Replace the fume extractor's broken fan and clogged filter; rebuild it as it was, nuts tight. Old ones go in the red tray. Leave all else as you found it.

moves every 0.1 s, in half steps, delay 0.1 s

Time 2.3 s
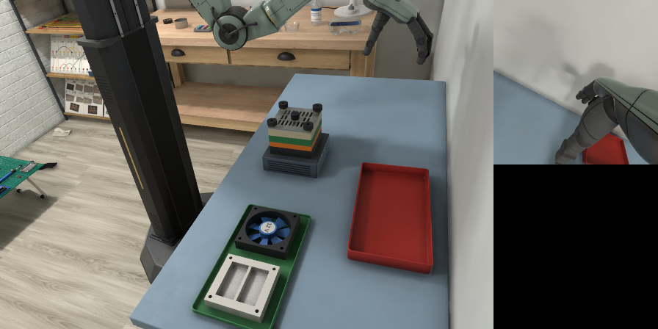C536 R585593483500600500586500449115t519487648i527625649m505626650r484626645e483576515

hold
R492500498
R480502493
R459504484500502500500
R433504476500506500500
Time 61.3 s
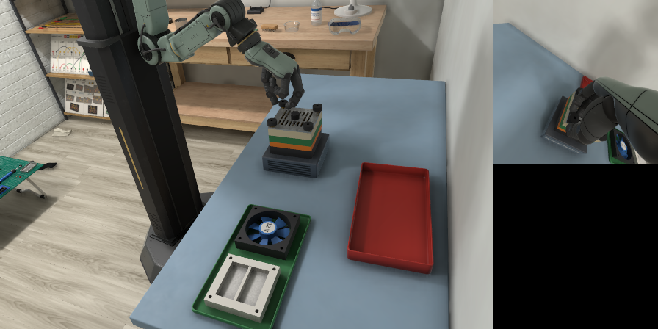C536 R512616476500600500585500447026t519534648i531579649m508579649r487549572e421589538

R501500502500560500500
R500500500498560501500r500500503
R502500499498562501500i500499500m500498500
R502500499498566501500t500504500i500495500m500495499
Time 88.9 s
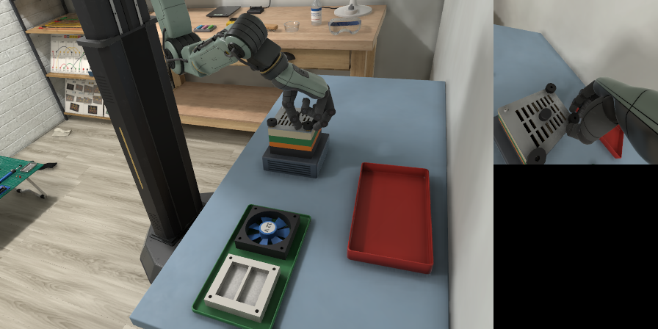C536 R524616445500600501600500491026t519534648i531579650m507578649r486552567e446587509

R501500502498570501500t501500500m500502501r500498505
R501500502498566501500t500499500m501502501r500498506
R500500500497566499500i500501500r500499506
R502498499497566499500r500499507
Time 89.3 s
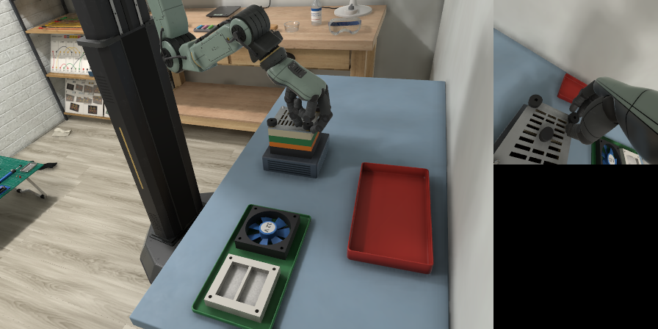C536 R524616446500600501581501441027t520534648i531579650m507580650r487550571e442589518

R501498502498564501500r500499506
R501500502498564501500t500499501
R502500499498566501500
R502500499498570501500r500500501
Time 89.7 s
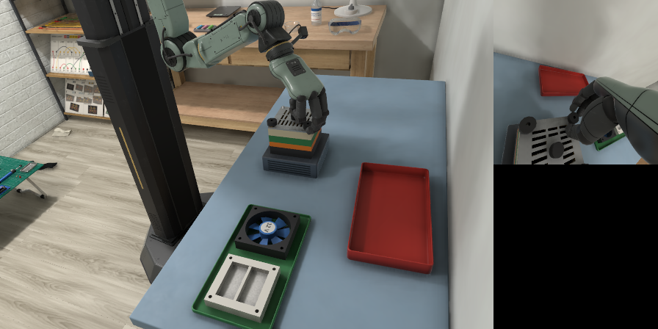C536 R524616446500600500543500410028t520533648i531580650m508580650r487549579e443589520

R503500501500572500500
R503500501501576502500
R502498499499576503500t500504500i500498500m500497500
R502498499499566503500t500506500i500495500m500495500
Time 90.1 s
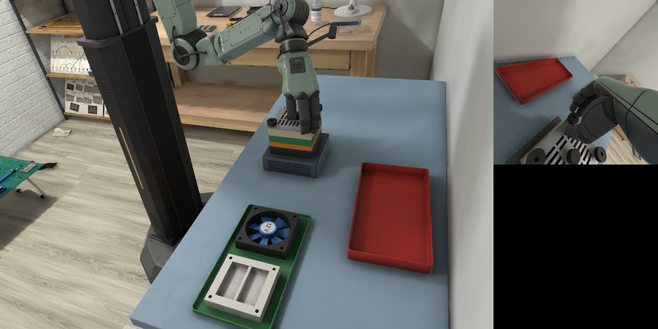C536 R524616446501600500489500401029t520532649i531580650m508580650r487549579e452588517

R502500499501548502500t500506500i500495500m500495500
R500500500501526502500i500495500m500496500
Rt501506498i500499499m500499499
Rt502513496i499496498m500496498r500500497
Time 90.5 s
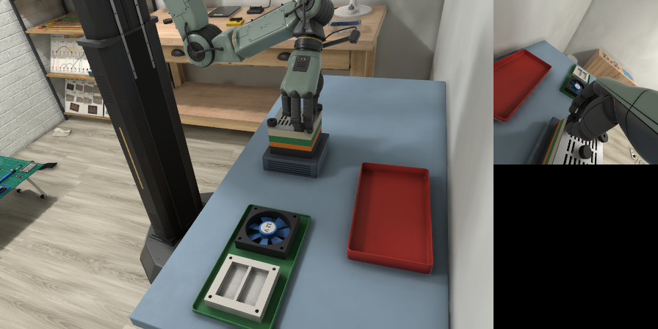C536 R524616446500600499453500411019t519537649i531575650m508575650r487549579e462585513

Rt502516495i499494498m500495497
R500498500500492500500t502518494i499492497m499493497r500500496
R499498498500474500500t502520493i499490497m499492497r500500497
R499498498500454500500t502520493i498490497r500500497
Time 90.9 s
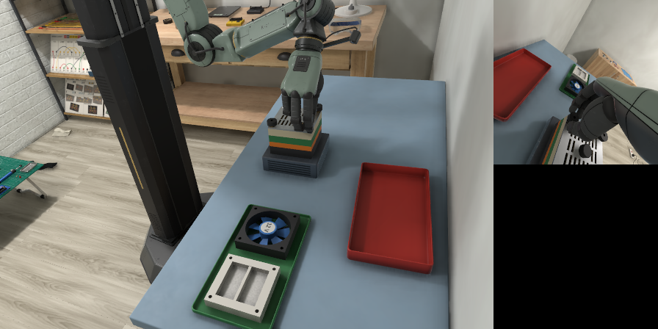C536 R524616446500600500455500411016t519539648i531576649m508574649r487549576e461585514

R499498498500434500500t502522493i498489497m500492497r500500497
R499498498500422500500r500501497
R499498498499424498500t502521493r500501497
R499498498501428497500t502519494i499490497m500493497r500501497
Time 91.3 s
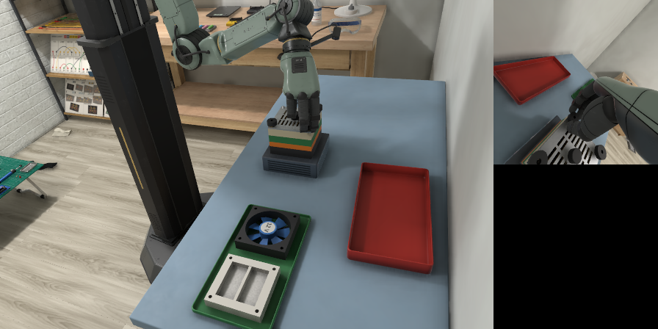C536 R524616446499600500500500400015t519540648i531575650m508573649r487549572e451588518

R499498498501430497500t501517494i499491497m500494497r500501497
R499498498499432498500t501516495m500495498
R500498500499432498500t501515495i498492498r500501498
R500498500499434498500
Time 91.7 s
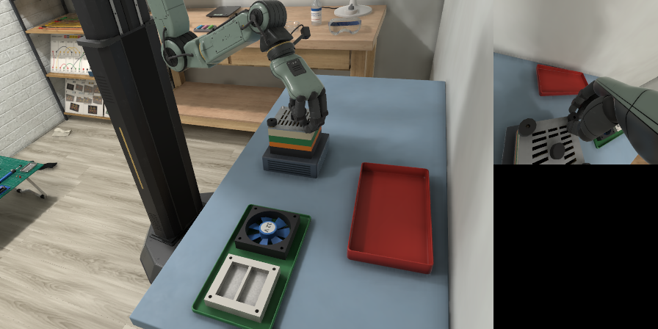C536 R524616445500600500551500414015t519539648i531575649m508573649r487551568e443589520

R500498500502436499500
R500498500502434499500t501514496m500495498
R500500500500434500500
R500498500500432500500t500513496
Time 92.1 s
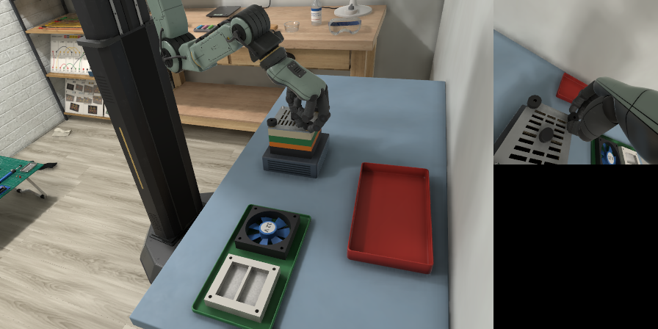C536 R524616445500600500586500450016t520539648i530576650m508573649r487551567e442589517

R500498500500428500500m500496498
R500500500502422499500i499492498
R500500500503416501500
R500498500501416502500t501509498i499495499m500497499
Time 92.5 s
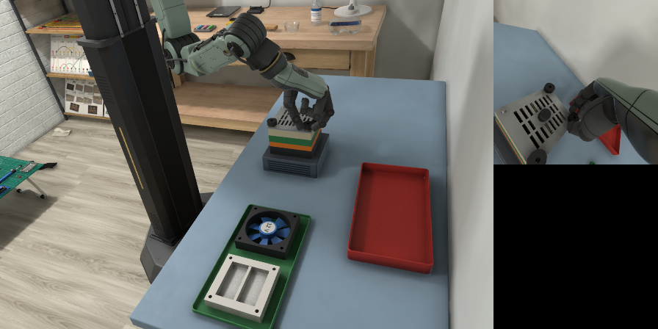C536 R524616445501600500600499503016t519539648i530575650m508573649r487551567e447587507

R500498500500426500500t501503500i500499500m500499500
R500498500500448500500t501500500i500501500m500501500
R498500501501496502500t500500499
R499500503501542502500t500499500i500501500m500501500
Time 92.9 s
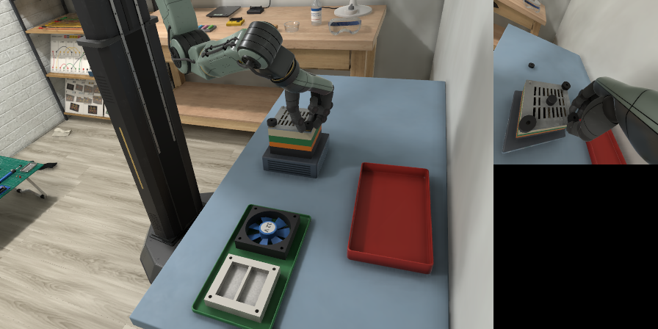C536 R524616445501600500584500554018t519538649i531576650m508574649r487551567e455581494

R499500503500570500500t500499500m500501500
R499500503500582500500t500497500i500503500m500503500
R499500503500582500500t500497500m500504500
R500500500497580499500
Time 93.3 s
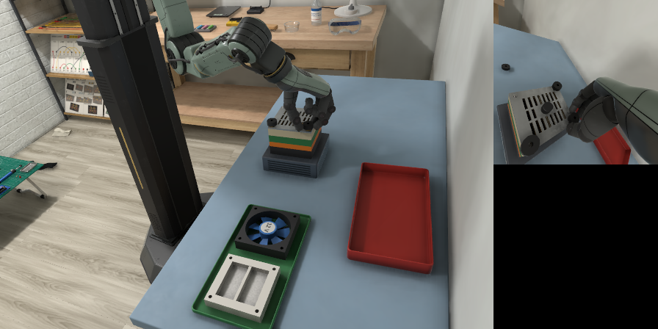C536 R524616445500600501599500512023t519536649i531578650m508577649r487551567e449586504

R500498500497576499500r500500501
R501498502497572499500t501499500r500498506
R501500502497568499500t501499500
R500500500497566499500r500499507
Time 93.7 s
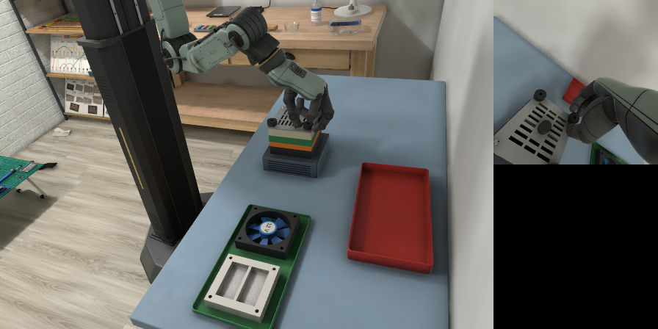C536 R524616445500600501590501456027t519533649i531580650m508580649r487551569e443589516

R502498499497566499500r500499506
R502498499500568500500r500499505
R501500502500568500500r500499503
R503500501498568501500r500500502
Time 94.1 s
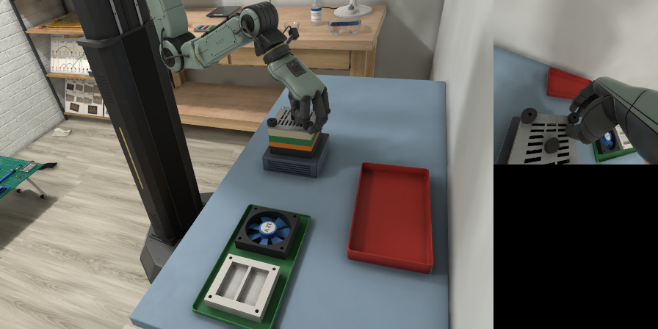C536 R524616445500600501557501418028t519533649i531580650m508580649r487548578e442589520

R502498499498568501500
R502498499498570501500t500502500i500497500m500499501
R503498501498576501500t500505500i500494500m500496501
R503498501499578503500t500505500i500494500m500495500
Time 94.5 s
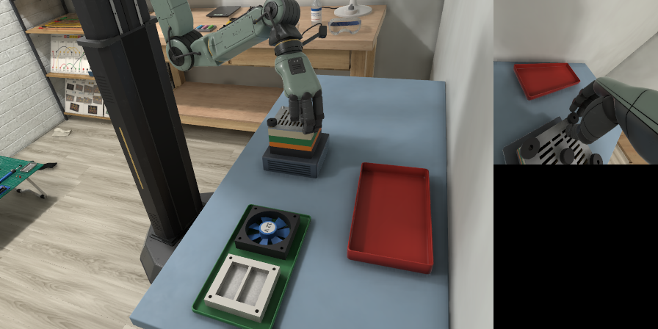C536 R524616446501600500509500400027t519533649i531579650m508580650r487548580e448588519

R502498499501570502500t500505500i500499500m500495500
R502500499501554502500t501505498i499496498m500497498r500500499
R500500500501514502500t502514495i499492497m500494497r500500496
R500498500500470500500t503519494i499490497m500493496
